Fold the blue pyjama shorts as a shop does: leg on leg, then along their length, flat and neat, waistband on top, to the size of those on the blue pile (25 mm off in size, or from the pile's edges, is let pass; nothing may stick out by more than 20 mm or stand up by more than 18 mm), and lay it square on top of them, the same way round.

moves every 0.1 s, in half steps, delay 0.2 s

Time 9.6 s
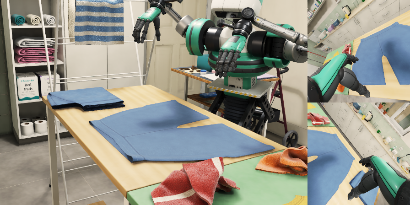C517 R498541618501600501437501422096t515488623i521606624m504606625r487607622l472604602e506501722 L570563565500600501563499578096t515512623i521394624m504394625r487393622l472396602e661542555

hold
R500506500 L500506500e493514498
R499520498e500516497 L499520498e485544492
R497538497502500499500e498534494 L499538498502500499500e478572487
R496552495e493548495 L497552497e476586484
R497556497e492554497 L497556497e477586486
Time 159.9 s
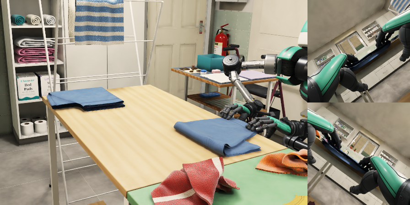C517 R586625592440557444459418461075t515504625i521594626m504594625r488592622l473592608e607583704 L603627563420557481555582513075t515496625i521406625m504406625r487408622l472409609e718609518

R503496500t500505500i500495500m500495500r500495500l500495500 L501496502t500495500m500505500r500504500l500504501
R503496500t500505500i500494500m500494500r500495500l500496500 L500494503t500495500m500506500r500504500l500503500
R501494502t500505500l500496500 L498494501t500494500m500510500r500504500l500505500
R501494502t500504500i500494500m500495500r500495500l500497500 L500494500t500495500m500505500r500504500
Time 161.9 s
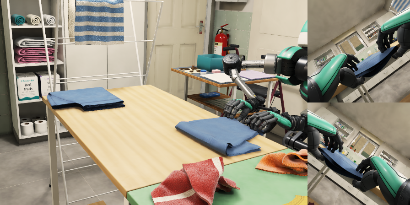C517 R588619592440557444459418460027t516525624i521567626m504568626r488565622l472566609e608581706 L603621564420557481555582513036t515471624i521406625m504432626r487434622l472434609e718607517

R499494498t500505500i500493500m500493499r500495500l500496500 L497496500m500505500r500506500l500505500
R497494497t500505500i500493499m500493499r500496500l500496500 L497496500t500497500m500505500
R497496497t500506500i500492499m501493499r500495500l500494500 L497496500t500496500m500506499r500507499l500506500
R497496497t500506499i500492499m501494499r500495500l500494500 L497494500m500506499r500507499l500506500
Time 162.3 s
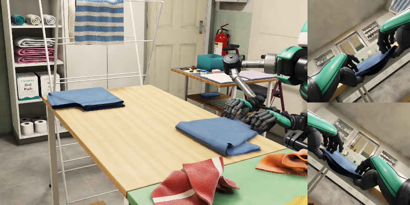C517 R588618591440557444459418460016t515530625i521561626m503562626r488559622l472561609e608581706 L602620564420557481555582513031t515468624i521406625m504437626r487440622l472439609e717607517

Rt500507499m500494499r500495500l500494500 L497496500t500496500m500506499r500507499l500506500
Rt500507499i500492499m500494499r500494500l501494500 Lt500495500m501506500r500506500l501506500
Ri500495499m500494499r500494500l501494500 Lm501506500r501506500l501506500
Rt500502499i500497498m500493499r500494499 Lt500495499m500506499r501507499
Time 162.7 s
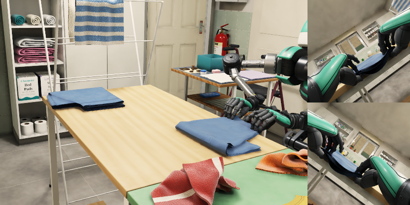C517 R587617591440557444459418461007t515534625i521556626m504557626r487554622l472554610e608580705 L602619564420557481555582513026t515465625i521406625m503442626r487446622l472446609e717607517

Rm500493499 Lt500494499m500508498
Rt501514496i499490497m500496498 Lt500494499m500503498r500503498
Rt502528489i498483494m501493495
Rt505540481i498477490m501489493 Lt500493499
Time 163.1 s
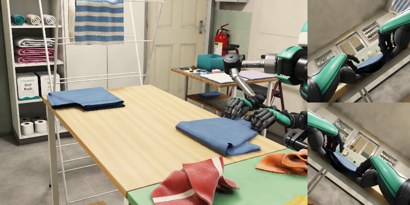C517 R587617591440557444459418461006t515533625i521555626m503554627r487549622l473549609e608580705 L602619564420556481555583513022t515462625i521406625m503445627r487449623l473451609e717607517

Rt505539480i498476489 L499504498502500499500
Lt499493499m500503499
Rm502488494 Lt500490497i500506501m501505498r501485499l498489501
Rt505537480i498475488m502487494 Lt502477489i500514501m501509496r501484499l500479500
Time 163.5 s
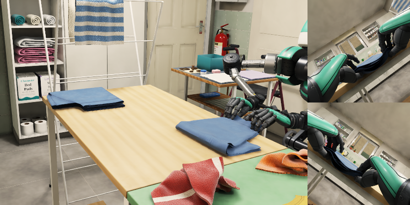C517 R588617591440557444459418461002t515538624i521554627m503555626r487549622l473549609e608580705 L602619564420557481555582513019t516459625i521406625m503443627r487449622l473451609e717607517

Lt504465480i499521499m501514493
Lt504467480i499518499m501515493
Rt505538480 Lt502471484i500513498m502518492r500504499l500499499
Lt500477488m502520492l500503500
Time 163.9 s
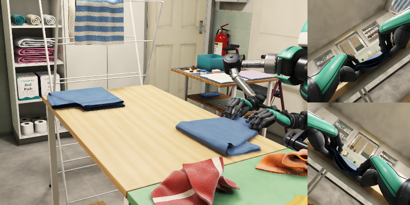C517 R588617590440557444459418461002t515538624i521554627m503555626r487548622l473549609e608580705 L602619564420557481555582513000t519444619i521423625m503441627r488433621l473432610e717607517

Lt500478488
Lt499478487i499510498m501522491r500503499l500503500
Lt500479487i499512498
Li500515497m506520491r501502500l500504500
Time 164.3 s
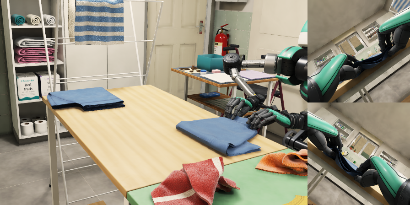C517 R588617590440557444459418461001t515538624i521554627m502555626r487548622l473549609e608580705 L602619564420557481555582513000t520438619i521422625m500443628r487438620l473434610e717607517

hold
hold
Lr501502500
hold
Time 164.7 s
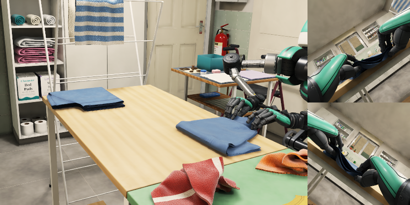C517 R588617590440557444459418461001t515538624i521554627m502555626r487548622l473549609e608580705 L602619564420556481555583513000t520438619i521422625m500445629r487441621l473438609e717607517

hold
Lr501502500
hold
Lr501503499
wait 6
R496498501 L502500499
R496494501 L502494499m505516492
R497494503 L499494498502500499500t498491494i500516498m505513493r501500500
Re500492500 Lt496513503i500516499m503501496r500497501l500498500
L502500499t494527505i500516500m501492499r500495502l500497500
